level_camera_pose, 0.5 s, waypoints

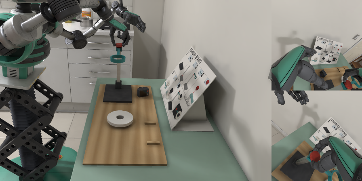R -71 344 1244, -1 100 1, 98 0 22, 30, tips 15 23 124, 24 68 125, 6 69 125, -10 41 57, -22 41 51. L 1 291 1430, 1 46 -89, -100 -5 -3, 96, tips 15 12 123, 21 -106 124, 4 -106 125, -13 -107 122, -28 -104 102. Base. Camera 622, 2 44 90, 100 -5 0
R482586561499600501598500522030t500500500i500500500m500500500r500500500l500500500 L500573608501546411400495497096t500500500i500500500m500500500r500500500l500500500 B500500500

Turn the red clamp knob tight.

R482586561500600500564500423016t503513497i499494499m500494498r500502499l501498501 L500573607501545411400496497096 B500499500
